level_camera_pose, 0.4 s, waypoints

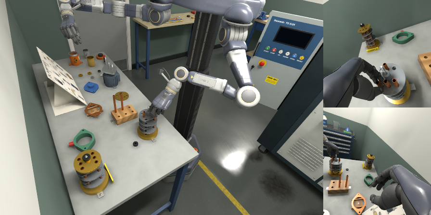R -425 402 970, 36 91 -22, 6 -26 -96, 16, tips 14 31 125, 24 62 126, 6 62 125, -10 40 66, -21 39 59. L 14 624 673, -18 98 13, 59 0 81, 9, tips 14 -34 125, 24 -56 126, 7 -60 126, -10 -41 60, -21 -40 54. Base. Camera 1613, 5 66 75, 100 -8 0
R394600492536591478506474404016t500500500i500500500m500500500r500500500l500500500 L504656418482598513559500581009t500500500i500500500m500500500r500500500l500500500 B500500500

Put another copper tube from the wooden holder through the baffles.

R394601492536591478507474404016i500501500m500499500r500500499 L503656418482598513559500581018t501503499i500493499m500497499r500501505l500501504
